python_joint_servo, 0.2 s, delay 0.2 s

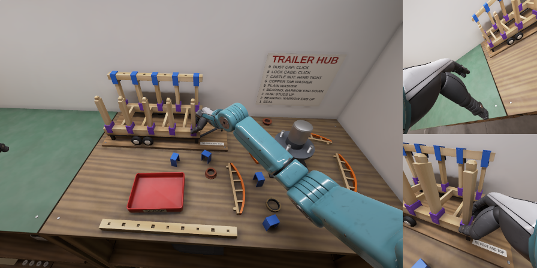R joints 43 17 -30 79 25 -55 57, 648 -124 95, 21 55 -80, 95 -32 3, 24, tips 18 25 124, 22 65 125, 5 65 124. L joints 51 75 -32 117 65 -77 35, 469 378 241, 0 0 -100, -100 0 0, 96, tips 15 12 123, 21 -106 124, 4 -106 125. Torso joints 362. Base. Head -14 44. Camera 126 -20 563, 70 -18 -69, -25 -97 0
right.servo_j([0.754, 0.293, -0.519, 1.374, 0.444, -0.954, 0.992])
right.gripper.move(0.024)
right.move_thumb(0.018, 0.025, 0.124)
right.move_index(0.022, 0.065, 0.125)
right.move_middle(0.005, 0.065, 0.124)
left.servo_j([0.887, 1.300, -0.567, 2.042, 1.138, -1.351, 0.619])
left.gripper.move(0.096)
left.move_thumb(0.015, 0.012, 0.123)
left.move_index(0.021, -0.106, 0.124)
left.move_middle(0.004, -0.106, 0.125)
torso.move(0.362)
base.move(0.000, 0.000, 0.000)
head.move(-0.249, 0.760)

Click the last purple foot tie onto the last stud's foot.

right.servo_j([0.756, 0.283, -0.521, 1.370, 0.422, -0.970, 1.008])
right.gripper.move(0.009)
right.move_thumb(0.023, 0.076, 0.097)
right.move_index(0.019, 0.030, 0.107)
right.move_middle(0.004, 0.049, 0.117)
left.servo_j([0.890, 1.297, -0.567, 2.039, 1.138, -1.354, 0.617])
